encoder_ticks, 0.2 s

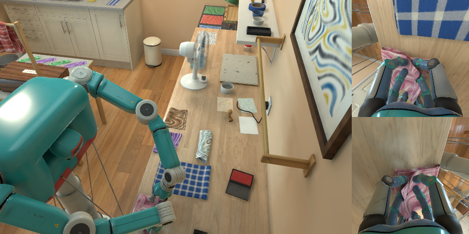R joints 57 4 -50 40 65 -96 -100, 439 -67 937, -41 5 -91, -67 66 34, 17, tips 0 -16 123, 15 0 123, 0 15 123, -15 0 123. L joints 74 14 -100 50 119 -70 -88, 431 61 940, -39 -12 -91, 56 76 -34, 18, tips 0 16 123, 15 0 123, 0 -16 123, -16 0 123. Torso joints 650. Base. Camera 692 -466 2011, -21 69 -69, 96 29 -1
2691,2099,1479,2507,2787,956,911,17,0,-16,123,15,0,123,0,15,123,-15,0,123,2890,2207,906,2617,3398,1252,1042,18,0,16,123,15,0,123,0,-16,123,-16,0,123,650,0,0,2048

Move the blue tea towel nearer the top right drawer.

2685,2109,1477,2535,2779,965,923,21,0,-17,123,17,0,123,0,17,123,-17,0,123,2894,2216,903,2636,3387,1271,1053,21,0,18,123,18,0,123,0,-18,123,-17,0,123,650,0,0,2048
